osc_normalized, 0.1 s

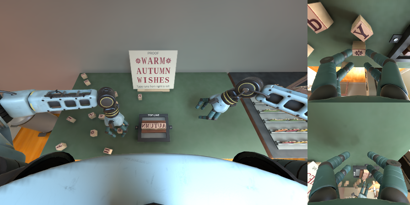R 343 -255 91, -2 39 -92, -100 -7 0, 38, tips 19 -27 131, 19 27 131, -19 28 131, -19 -28 131. L 251 182 42, -39 -1 -92, 3 -100 0, 28, tips 19 22 131, 19 -22 131, -19 -20 131, -19 21 131. Base. Head 0 60. Camera 119 -1 586, 50 0 -87, 0 -100 0

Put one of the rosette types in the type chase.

[0.000, 0.000, 0.000, 0.000, 0.000, 0.000, 0.31, 0.000, 0.000, 0.000, 0.000, 0.000, 0.000, 0.000, 0.000, 0.000, 0.000, 0.000, 0.000, -0.002, -0.003, 0.005, 0.000, 0.000, 0.000, 0.81, 0.000, 0.000, 0.000, 0.000, 0.007, -0.003, 0.000, 0.009, -0.003, 0.000, -0.009, -0.003, 0.000, 0.000, 0.000, 0.000, 0.000]
